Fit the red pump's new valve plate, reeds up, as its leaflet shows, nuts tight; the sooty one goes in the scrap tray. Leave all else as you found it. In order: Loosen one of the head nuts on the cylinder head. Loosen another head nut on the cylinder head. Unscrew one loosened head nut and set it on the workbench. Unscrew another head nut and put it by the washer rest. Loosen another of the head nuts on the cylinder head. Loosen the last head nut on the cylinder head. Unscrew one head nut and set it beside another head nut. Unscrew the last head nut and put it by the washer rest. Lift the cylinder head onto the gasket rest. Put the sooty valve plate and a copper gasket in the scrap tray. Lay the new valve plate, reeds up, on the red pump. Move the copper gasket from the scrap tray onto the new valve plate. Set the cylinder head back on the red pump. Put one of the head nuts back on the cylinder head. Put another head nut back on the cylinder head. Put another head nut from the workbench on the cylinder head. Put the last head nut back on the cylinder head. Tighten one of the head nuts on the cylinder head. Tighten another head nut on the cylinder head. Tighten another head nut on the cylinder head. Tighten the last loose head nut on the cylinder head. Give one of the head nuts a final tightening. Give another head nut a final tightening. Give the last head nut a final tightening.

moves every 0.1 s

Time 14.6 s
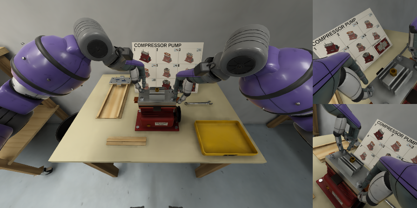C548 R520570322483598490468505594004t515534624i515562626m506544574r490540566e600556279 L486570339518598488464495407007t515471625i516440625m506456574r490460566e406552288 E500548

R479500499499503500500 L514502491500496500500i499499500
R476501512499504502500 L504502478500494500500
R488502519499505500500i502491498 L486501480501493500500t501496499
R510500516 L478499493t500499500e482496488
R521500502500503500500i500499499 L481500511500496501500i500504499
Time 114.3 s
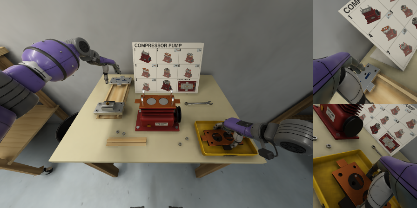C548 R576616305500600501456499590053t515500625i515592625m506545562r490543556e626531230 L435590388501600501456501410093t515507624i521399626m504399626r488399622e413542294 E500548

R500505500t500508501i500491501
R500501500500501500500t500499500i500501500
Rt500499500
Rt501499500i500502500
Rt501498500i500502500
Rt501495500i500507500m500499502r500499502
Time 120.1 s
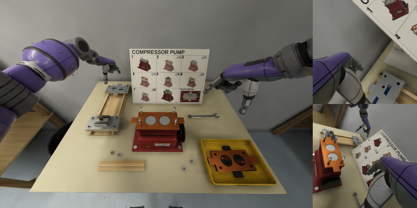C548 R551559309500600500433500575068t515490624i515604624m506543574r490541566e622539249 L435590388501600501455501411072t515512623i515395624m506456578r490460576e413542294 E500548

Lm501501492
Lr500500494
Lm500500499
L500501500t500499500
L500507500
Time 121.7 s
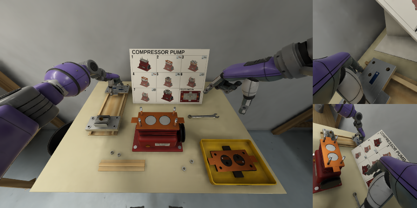C548 R551559309500600500433500575068t515490624i515604624m506543574r490541566e622539249 L435613388501600501455501411066t515510623i515401626m506456574r490460566e418553294 E500548

Lt500492501i500502500
Lt500492501
Lt500495500
Lt500495500i500503499
Lt500495500
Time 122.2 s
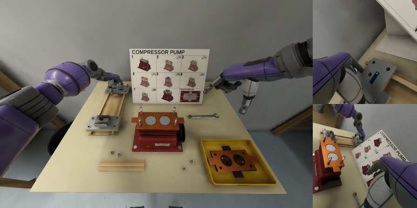C548 R551559309500600500433500575068t515490624i515604624m506543574r490541566e622539249 L435613388501600501455501411056t515501624i515404625m506456574r490460566e418553294 E500548

Lt500501500i500502500
Lt501489501i500509502m500500499r500499499
Lt501477500i500522502m500500497r500500497
Lt501465498i501532500
Lm500500497r500500497
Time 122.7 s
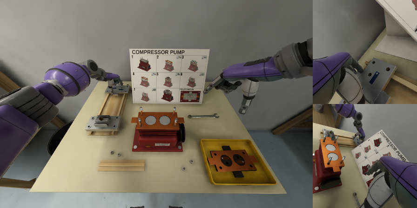C548 R551559309500600500433500575068t515490624i515604624m506543574r490541566e622539249 L435613388501600501455501411052t515499625i515406626m506456571r490460564e418553294 E500548

Li502531499m500500497r500500497
L500497500m500500497
L500492500m500500497r500500497
L500482501
L500469501m500500497r500499497
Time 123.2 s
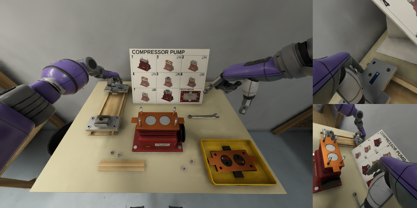C548 R551559309500600500433500575068t515490624i515604624m506543574r490541566e622539249 L435608388501600501455501411052t514498625i515406626m506456567r490460560e417551294 E500548

L500459500e488480499
L500454500t503467497m500500497r500499498e489477499
L500458500e493479500
L500470500m500499498r500499498
L501481500
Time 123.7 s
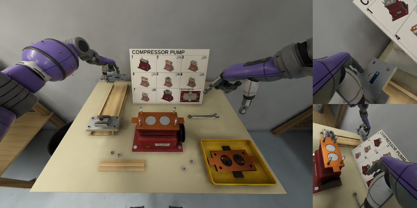C548 R551559309500600500433500575068t515490624i515604624m506543574r490541566e622539249 L435589388501600501455501411052t515498625i515406626m506456564r490458557e412542294 E500548

hold
L500497500
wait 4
L500499499
hold
hold
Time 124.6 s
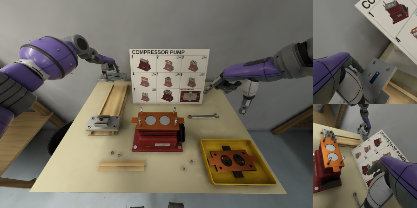C548 R551559309500600500433500575068t515490624i515604624m506543574r490541566e622539249 L435588388501600501455501411052t515498625i515406626m506455563r490458556e412541294 E500548

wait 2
B497500500
B486500500
B470500500
B457500500
B451500500
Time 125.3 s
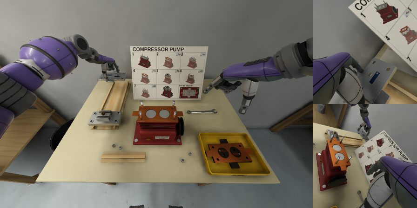C548 R551559309500600499433501575068t515490624i515604624m506543574r490541566e622539249 L435588388501600501455501411052t515498625i515406626m506455563r490458556e412541293 E500548

B456500500
B467500500
B485500500
hold
L500501503
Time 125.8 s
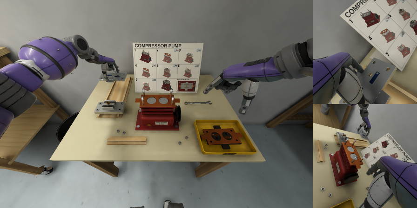C548 R551559309500600500433500575068t515490624i515604624m506543574r490541566e622539250 L435588388501600501455502411052t515498625i515406626m506455563r490458556e412541294 E500548

hold
hold
hold
hold
hold
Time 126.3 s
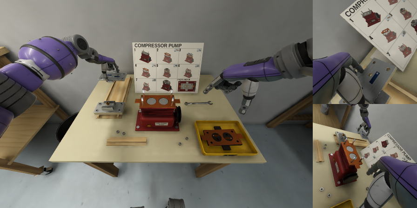C548 R551559309500600500433500575068t515490624i515604624m506543574r490541566e622539249 L435588388501600501455501411052t515498625i515406626m506455563r490458556e412541294 E500548

hold
hold
hold
L500488500
L502476499
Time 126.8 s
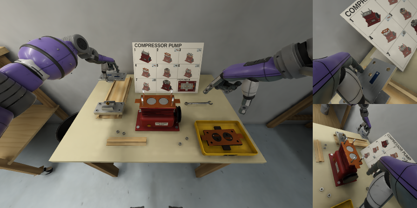C548 R551559309500600500433500575068t515490624i515604624m506543574r490541566e622539249 L435587388501600501455501411052t515498625i515406626m506455563r490458556e412541294 E500548

L507461494
L514455488
L523458480
L532467472
L539477467e485491489
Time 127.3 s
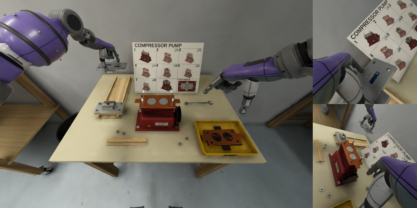C548 R551559309500600500433500575068t515490624i515604624m506543574r490541566e622539249 L444567380501600501455502411052t515498625i515406626m506455563r490458556e406533291 E500548

L542486464500501500500e487492490
L543494463
L543498463
L544499463t501468498m500500499r500499500
L543500463499501500500
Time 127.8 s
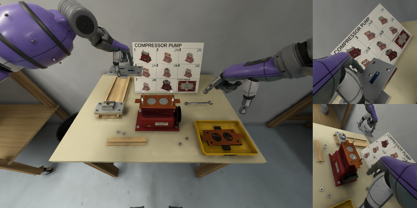C548 R551559309500600500433500575068t515490624i515604624m506543574r490541566e622539249 L467564361500600502455502411052t515498625i515406626m506455563r490458556e402531288 E500548

L543501463
L543500464e509496507
L543500464e514494510
L543499464e517496512
L542500464499501500500e521497514
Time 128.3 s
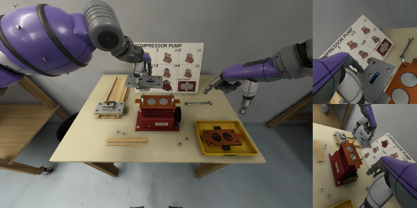C548 R551559309500600500433500575068t515490624i515604624m506543574r490541566e622539249 L490564341500600501454501411052t515498625i515406626m506455562r490457556e408530292 E500548

L537501469e521498513
L526506478e515500509
L514510488
L504509496
hold
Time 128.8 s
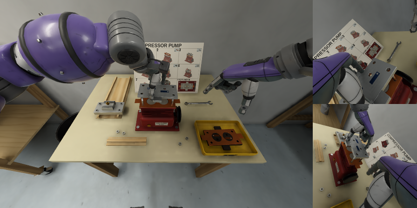C548 R551559309500600500433500575068t515490624i515604624m506543574r490541566e622539249 L501568331500600501453501412052t515498625i515406626m506455562r490457556e415531296 E500548

hold
hold
hold
L500499500
L500499501
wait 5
L499499498500499499500
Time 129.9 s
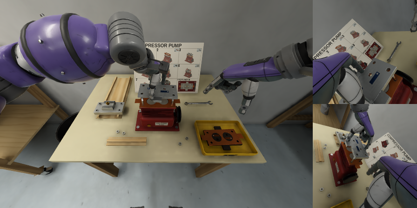C548 R551559309500600500433500575068t515490624i515604624m506543574r490541566e622539249 L501568331500600501453501412052t515498625i515406626m506455562r490457556e415531296 E500548

L499499496500498498500
L499500496
L499501498500499499500
hold
hold
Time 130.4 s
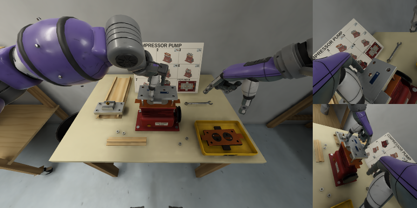C548 R551559309500600500433500575068t515490624i515604624m506543574r490541566e622539249 L501568330502600501455502411052t515498625i515406626m506455562r490457556e414532296 E500548

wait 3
L500500500
L500502500
L500503500t503468497
L500503500
L500504500
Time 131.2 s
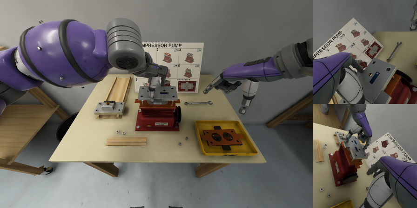C548 R551559309500600500433500575068t515490624i515604624m506543574r490541566e622539249 L501570330502600500455502411052t515498625i515406626m506455562r490457556e414533296 E500548

L500504500
L500504500
L500505500
L501505500
L501505500
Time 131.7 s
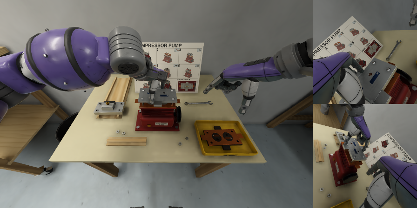C548 R551559309500600500433500575068t515490624i515604624m506543574r490541566e622539249 L501573330502600500455501411052t516498625i515406626m506455562r490457556e414534296 E500548

L500505500
L500505499
L500505499
L500505500
L500505500t501468497i502532499
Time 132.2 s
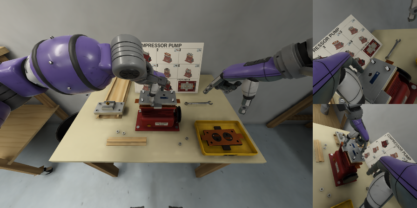C548 R551559309500600500433500575068t515490624i515604624m506543574r490541566e622539249 L501576330502600500455501411052t516498625i515406626m506455562r490457556e414536295 E500548

L500505500
L500505500
L500505500
L500505500
L500504500
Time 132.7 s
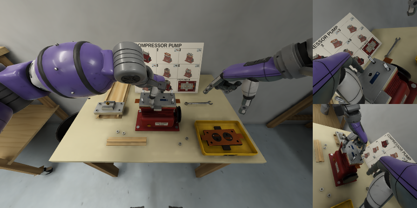C548 R551559309500600500433500575068t515490624i515604624m506543574r490541566e622539249 L501579330502600500455501411052t515498625i515406626m506455562r490457556e414538295 E500548

L500502500
L500501500t500476499i501524500
Lt500492500i500508501
Lt500501500i500499500
Lt500501500i500499500
Lt500502500i500498500
Lt501501500i500498500
Lt501507500i500495499m500500502r500501501
Lt501509499i500492498m500501506r500501505
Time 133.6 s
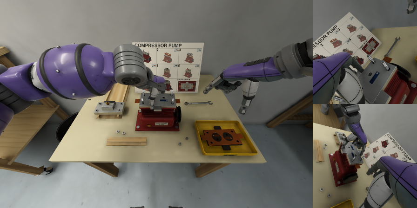C548 R551559309500600500433500575068t515490624i515604624m506543574r490541566e622539249 L501580330502600501455502411059t515503624i516401626m506455563r490457556e414539295 E500548

Lt500509499i500492498m500501509r500501505
Lt500504499i500497499m500501507r500501505
Li500501501m500500506r500501505
Lt500499500r500501505
hold
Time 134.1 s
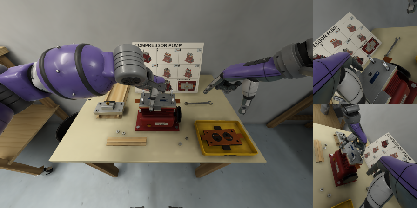C548 R551559309500600500433500575068t515490624i515604624m506543574r490541566e622539249 L501580330502600501455502411069t516510623i516396624m506457573r490459564e414539295 E500548

Lm500500501
hold
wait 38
R503504499500502500500 L500490500
R506509499500506500500 L500479500e499485501
R511516498500510500500 L500465499
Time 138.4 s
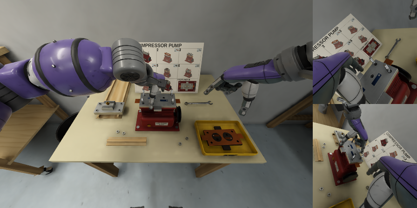C548 R552561309500600500436500577068t515490624i515604624m506543574r490541566e623538247 L501576330503600501455502411067t515510623i516398625m506457574r490459566e414536295 E500548

R516522497500514500500 L495459498
R519527496500516500500 L481465492500503501500
R519528496501517500500 L465479486500506501500
R519528496501518500500 L454490483500508501500
R520528496500518500500 L451495482500509501500
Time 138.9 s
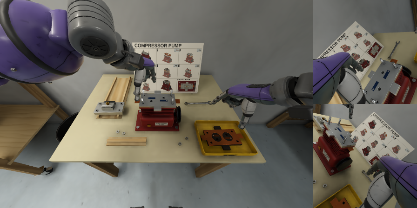C548 R561575307500600500461500592068t515490624i515604624m506543574r490541566e625530233 L488561326502600501449502414067t515510623i516398625m506457574r490459566e402530288 E500548

R520528496500518500500 L452498482499508501500e456501458
R520529497501518500500 L451499482499508501500e459498453
R519528496501518500500 L450498481499508501500
R517527496500517500500 L452498481499508501500
R515529497500515500500 L457498484499508501500
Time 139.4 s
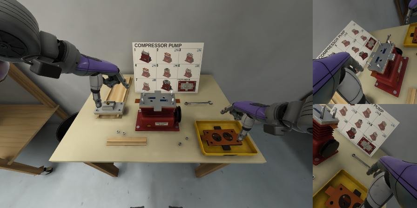C548 R571589305500600501492499600068t515490624i515604624m506543574r490541566e626525227 L462560316500600501437501423067t515510623i516398625m506457574r490459566e382530263 E500548

R512530498500511500500 L464498487499506500500
R508527499500506500500 L474499491499504500500
R504521500 L485500495
R502512500 L493500498499501501500
hold
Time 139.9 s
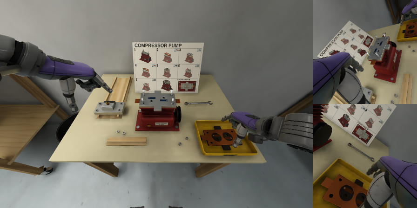C548 R575601304499600501503499600068t515490624i515604624m506543574r490541566e626528229 L450559311500600500431500427067t515510623i516398625m506457574r490459566e376530250 E500548

hold
hold
R500500500t500499500i500501500
Rt500494498i501507497m499502509r500499503
Rt500486494i503512494m498520531r499505523
Rt500479488i505520488m498558540r497538547
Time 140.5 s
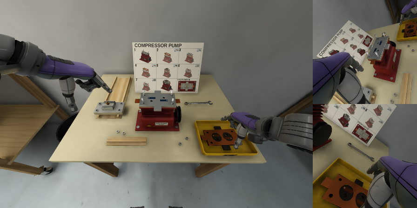C548 R575601304499600501503499600084t515481620i517609622m505551595r490541580e626528229 L450559311500600500431499427067t515510623i516398625m506457574r490459566e376530250 E500548

Rt500480486i505522485m499581524r496576540
Rt499487488i503515488m500564505r497579518
Rt500494493i501508492r501550496
Rm500512495r502524490
Rr501511493
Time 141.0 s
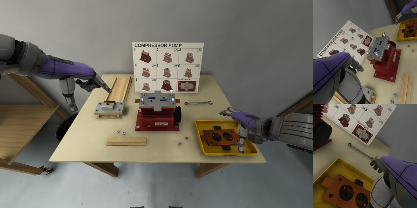C548 R575601304499600501503499600096t515464606i521630607m504628609r488626608e626528229 L450559311500600500431499427067t515510623i516398625m506457574r490459566e376530250 E500548

R500504500500499499500t500504504i500493505m500498503r500499503
R500512501500497499500t500510508i500487510m500490509r500489509
R500520502500495500500t500511510i500488510m500488510
R500522503500495500500t500511508i500489509m500488509r500488508
R500521502500496499500i500488508m500487508r500488507
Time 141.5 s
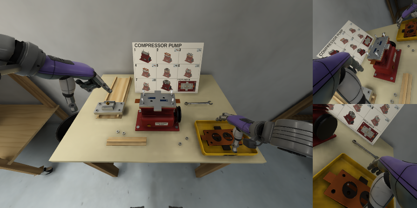C548 R575609305500600500496500600096t515476617i521616619m504616620r488615617e626531231 L450559311500600500431499427067t515510623i516398625m506457574r490459566e376530250 E500548

R500517501t500505502i500486507m500487506r500489506
R500512500t500504502i500483505m500487504r500489503
Rt500505503i500486503m500488502r500489501
R500502500t500508504i500493500m500489500r500488500
Rt500508504i500495500m500495500r500494500
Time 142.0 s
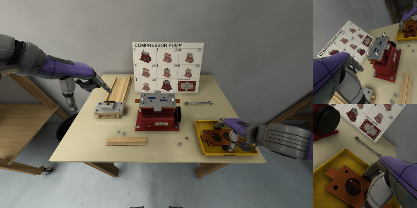C548 R575614305501600501495499600095t515485622i521596625m504596625r488596621e625535232 L450559311500600500431500427067t515510623i516398625m506457574r490459566e376530250 E500548

Rt500511503i500496500m500495500r500495500
Rt500511502i500496500m500495500r500496500
Rt500509501
Rt500506500
Rt500505500
Rt500501500i500499500
R500501500t500505501i500496501m500498500
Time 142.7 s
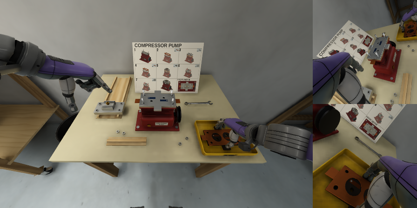C548 R575614305501600501495499600075t515501624i520591625m504591625r488592621e625535232 L450559311500600500431499427067t515510623i516398625m506457574r490459566e376530250 E500548

Rt500502500i501500500m499500500
R500502500
R500502500i500498499m500497500r500496500
Rt500504500i500495500m500495500r500494500
Rt500505500i500494500
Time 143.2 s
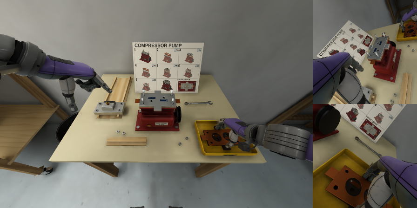C548 R575614305501600501495499600070t515502624i521587625m504588625r488587621e625535232 L450559311500600500431500427067t515510623i516398625m506457574r490459566e376530250 E500548

Ri500494500m500495500r500495500
Rt500505500i500494500m500495500r500495500
Rt500506500i500494500m500495500r500495500
Ri500494500m500495500r500495500
Rt500506500m500495500r500495500
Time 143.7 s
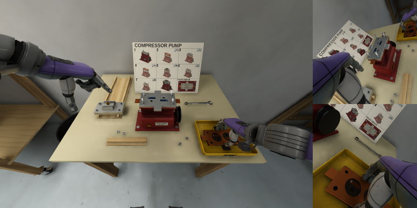C548 R575614306501600501495499600059t515508624i521580625m504583625r488580621e625535232 L450559311500600500431500427067t515510623i516398625m506457574r490459566e376530250 E500548

Rt500506500i500500501m500500501r500495500
Rm500501500r500495500
Rt500505500i500501500r500495500
R500502499i500497499m500498499r499500500
Rt501512499i500492499m500496499r500501500
Rt501519498i500488499m500493500
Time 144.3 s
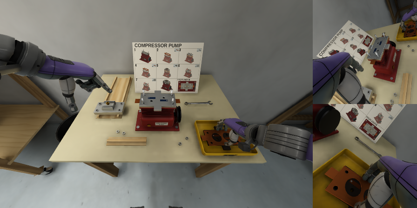C548 R575614305501600501495499600056t515511624i521581625m504584625r488575621e625535232 L450559311500600500431499427067t515510623i516398625m506457574r490459566e376530250 E500548

Rt502522497i500487498m500493499
R500499500
R500494500
R500485500
R500470500
R501457500
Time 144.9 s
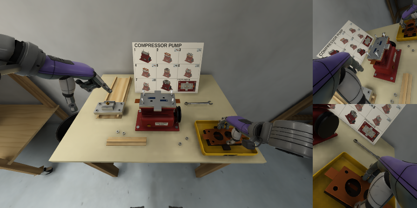C548 R575607305501600501495499600056t514511624i521581625m504583625r488575621e626531231 L450559311500600499431499427067t515510623i516398625m506457574r490459566e376530250 E500548

R500449500
R499445500
R497444501
R493446503
R482449506
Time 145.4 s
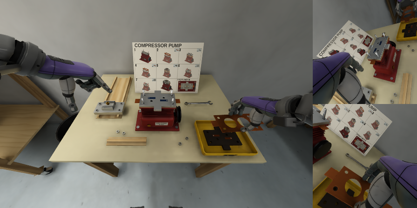C548 R574580306501600501495499600055t514511624i521581625m504583625r488575621e625521225 L450559311500600500431499427067t515510623i516398625m506457574r490459566e376530250 E500548

R472455510
R463466513500501501500e492559564
R456476516500502501500e478561582
R449486518
R445493519500502500500e456528582
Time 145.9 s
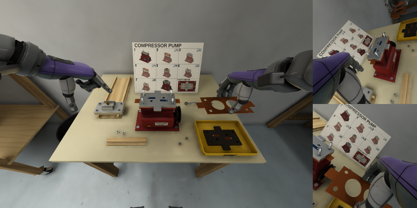C548 R554564312500600501497499600055t514511624i521580625m504583625r488575621e617546258 L450559311500600500431499427067t515510623i516398625m506457574r490459566e376530250 E500548

R445497518e458504567
R445498518500501500500e460488557
R447500518500501500500e461480547
R446500518500502501500e461475541
R446501518e460472535
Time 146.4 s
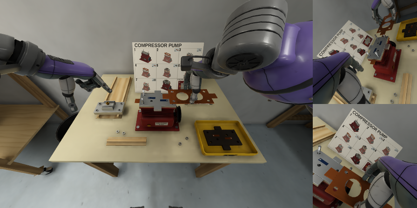C548 R526563322500600500500500600055t514511624i521580625m504583625r488575621e596541287 L450559311500600500431499427067t515510623i516398625m506457574r490459566e376530250 E500548

R447501518501501501500e457476531
R450501517501501501500e456480526
R453502515500501501500e459483521
R468506510500501501500e473491512
R483511505
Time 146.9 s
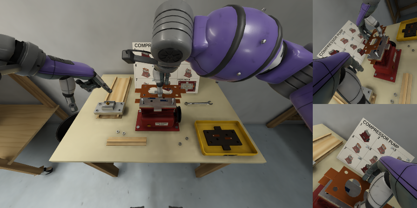C548 R502565330500600500502500600055t514511624i521580625m504583625r488575621e576531299 L450559311500600500431499427067t515510623i516398625m506457574r490459566e377530250 E500548

R495509502
hold
hold
hold
R499500501501500499500
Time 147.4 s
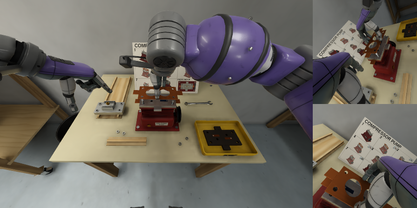C548 R500567331499600500502500600055t514511624i521580625m504583625r488575621e575532300 L450560311500600500431500427067t515510623i516398625m506457574r490459566e376530250 E500548

R498501502501501498500
R498501501
R499501500500500499500
hold
R500500500
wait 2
R500500500
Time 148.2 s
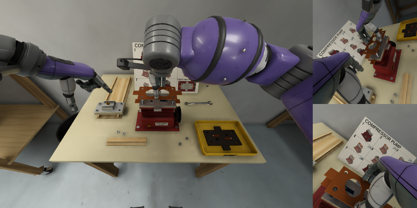C548 R500568331502600501503499600055t514511624i521580625m504583625r488575621e573532300 L450560311500600500431499427067t515510623i516398625m506457574r490459566e376530250 E500548

R500502500
R500503500
R500503500
R500503500
R500505500
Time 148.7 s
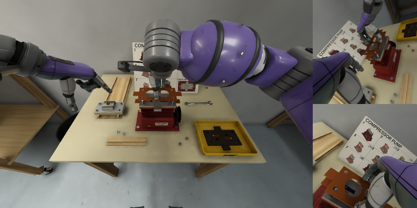C548 R500570331502600501503499600055t514511624i521580625m504584625r488575621e573533300 L450560311500600500431499427067t515510623i516398625m506457574r490459566e376530250 E500548

R500506500
R500506500
R500505500
R500505500
R500505499
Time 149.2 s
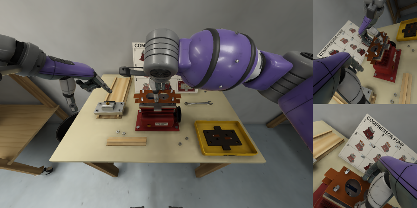C548 R500573331502600501503499600055t514511624i521580625m504584625r488575621e573535300 L450560311500600500431499427067t515510623i516398625m506457574r490459566e376530250 E500548

R500505499
R500505500
R500505500
R500506500
R500505500
